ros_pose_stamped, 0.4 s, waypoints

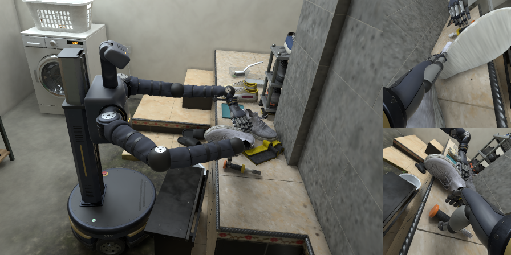R 615 -269 733, 6 16 -98, 32 93 17, 58, tips 15 10 124, 21 83 125, 4 84 125, -12 84 122, -27 84 110. L 720 36 712, 6 -19 -98, -32 93 -20, 30, tips 55 -104 74, 27 -144 96, 4 -153 102, -18 -145 97, -40 -123 85. Base. Camera 270 -1307 1564, 12 84 -53, 99 -11 6
right_pose: {position: {x: 0.6154, y: -0.2687, z: 0.7329}, orientation: {x: 0.166, y: 0.982, z: 0.086, w: 0.017}}
right_gripper: {position: 0.0584}
right_thumb: {thumb_x: 0.0148, thumb_y: 0.0102, thumb_z: 0.1240}
right_index: {index_x: 0.0210, index_y: 0.0835, index_z: 0.1253}
right_middle: {middle_x: 0.0037, middle_y: 0.0837, middle_z: 0.1251}
right_ring: {ring_x: -0.0125, ring_y: 0.0843, ring_z: 0.1219}
right_little: {little_x: -0.0271, little_y: 0.0842, little_z: 0.1095}
left_pose: {position: {x: 0.7197, y: 0.0360, z: 0.7116}, orientation: {x: -0.163, y: 0.981, z: -0.100, w: 0.015}}
left_gripper: {position: 0.0297}
left_thumb: {thumb_x: 0.0551, thumb_y: -0.1038, thumb_z: 0.0740}
left_index: {index_x: 0.0267, index_y: -0.1439, index_z: 0.0962}
left_middle: {middle_x: 0.0041, middle_y: -0.1531, middle_z: 0.1017}
left_ring: {ring_x: -0.0179, ring_y: -0.1454, ring_z: 0.0970}
left_little: {little_x: -0.0397, little_y: -0.1226, little_z: 0.0851}
base: {forward: 0.0000, left: 0.0000, turn_left: 0.000}

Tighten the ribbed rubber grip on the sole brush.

right_pose: {position: {x: 0.5944, y: -0.2624, z: 0.7656}, orientation: {x: 0.166, y: 0.982, z: 0.085, w: 0.013}}
right_gripper: {position: 0.0606}
right_thumb: {thumb_x: 0.0149, thumb_y: 0.0089, thumb_z: 0.1240}
right_index: {index_x: 0.0210, index_y: 0.0844, index_z: 0.1252}
right_middle: {middle_x: 0.0038, middle_y: 0.0847, middle_z: 0.1251}
right_ring: {ring_x: -0.0125, ring_y: 0.0852, ring_z: 0.1218}
right_little: {little_x: -0.0274, little_y: 0.0863, little_z: 0.1096}
left_pose: {position: {x: 0.7198, y: 0.0360, z: 0.7112}, orientation: {x: -0.164, y: 0.981, z: -0.099, w: 0.015}}
left_gripper: {position: 0.0285}
left_thumb: {thumb_x: 0.0559, thumb_y: -0.1036, thumb_z: 0.0741}
left_index: {index_x: 0.0261, index_y: -0.1406, index_z: 0.1000}
left_middle: {middle_x: 0.0041, middle_y: -0.1538, middle_z: 0.1019}
left_ring: {ring_x: -0.0179, ring_y: -0.1453, ring_z: 0.0971}
left_little: {little_x: -0.0396, little_y: -0.1223, little_z: 0.0854}
base: {forward: 0.0001, left: 0.0000, turn_left: 0.000}
